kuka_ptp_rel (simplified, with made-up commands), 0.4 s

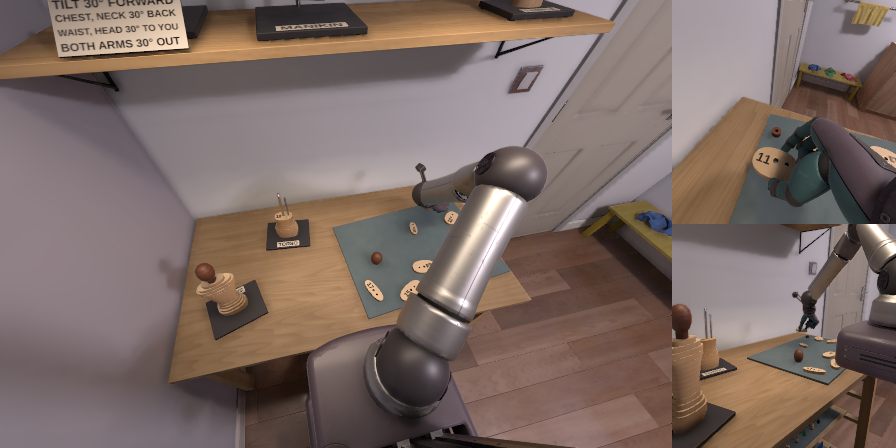R joints 46 58 23 88 72 -35 -24, 599 -362 84, 46 -1 -89, -2 -100 0, 24, tips 15 20 124, 15 74 125, 6 44 64, -10 42 57, -22 41 52. Torso joints 687. Base. Camera 17 136 806, 61 -13 -79, -21 -98 0

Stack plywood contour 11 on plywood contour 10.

PTP_REL {A1 -0.56, A2 -9.21, A3 4.08, A4 8.57, A5 -0.07, A6 4.69, A7 -5.10}
GRIP(9.3)
